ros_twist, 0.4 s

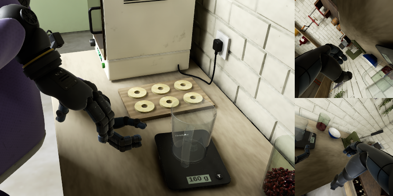R 407 72 282, 0 0 -100, 100 0 0, 83, tips 17 -11 104, 26 92 107, 7 92 107. L 434 234 151, 97 25 -1, -25 96 9, 35, tips 17 -14 105, 26 -65 106, 7 -65 106. Camera 723 -287 655, -38 74 -56, 89 46 1

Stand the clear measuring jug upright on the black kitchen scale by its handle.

finished: true
